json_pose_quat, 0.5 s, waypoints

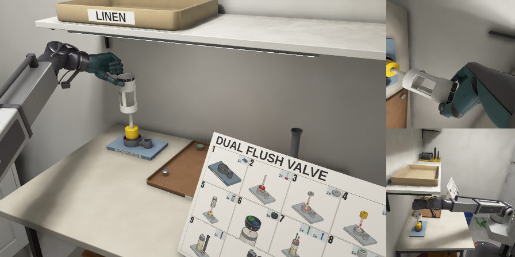R 707 403 259, 56 -68 -47, 77 64 0, 29, tips 15 11 122, 15 79 123, 7 33 70, -8 29 65, -17 31 56. Base. Camera 119 -657 661, 57 69 -44, 76 -65 -1
{"arm": {"position": [0.707, 0.403, 0.259], "rotation": [0.467, 0.365, 0.775, -0.218], "gripper": 0.029, "thumb": [0.015, 0.011, 0.122], "index": [0.015, 0.079, 0.123], "middle": [0.007, 0.033, 0.070], "ring": [-0.008, 0.029, 0.065], "little": [-0.017, 0.031, 0.056]}, "base": [0.000, 0.000, 0.000]}

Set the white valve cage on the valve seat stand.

{"arm": {"position": [0.711, 0.403, 0.196], "gripper": 0.014, "thumb": [0.016, 0.031, 0.119], "index": [0.017, 0.057, 0.120], "ring": [-0.008, 0.029, 0.064], "little": [-0.016, 0.031, 0.058]}}
